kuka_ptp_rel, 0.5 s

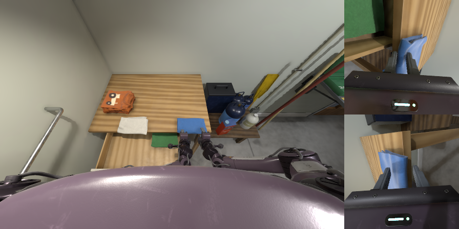R joints 29 43 -105 83 47 -37 -19, 451 -216 458, 82 -1 -57, -57 0 -82, 51. L joints 10 -7 -76 51 54 -29 -54, 451 -76 456, 82 0 -57, 57 0 82, 21. Torso joints 939. Base. Head 0 58. Camera 123 -3 1235, 53 0 -85, 0 -100 0

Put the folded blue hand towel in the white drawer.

R: PTP_REL {A1 0.01, A2 0.07, A3 0.03, A4 0.08, A5 -0.13, A6 0.02, A7 0.09}
R: GRIP(0.3)
L: PTP_REL {A1 0.00, A2 -0.07, A3 -0.08, A4 -0.10, A5 0.12, A6 0.18, A7 0.06}
L: GRIP(0.3)
